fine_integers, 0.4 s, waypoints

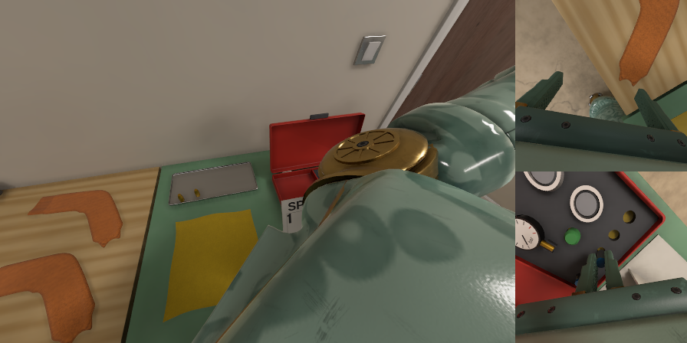R 10 -565 857, 0 1 -100, -99 -10 0, 12. L 455 260 949, 26 0 -97, 0 -100 0, 110. Base. Head -57 48. Camera 114 -66 1359, 36 -56 -74, -84 -54 0
1041,-56538,85717,-23288,21048,140,1211,45456,26007,94898,-31129,-61,-4100,11000,0,0,0,-9956,8363

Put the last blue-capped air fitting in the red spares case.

1069,-56371,84841,-23287,21046,141,17,45451,26012,94891,-31130,-59,-4099,11000,9,-7,1,-9953,8364
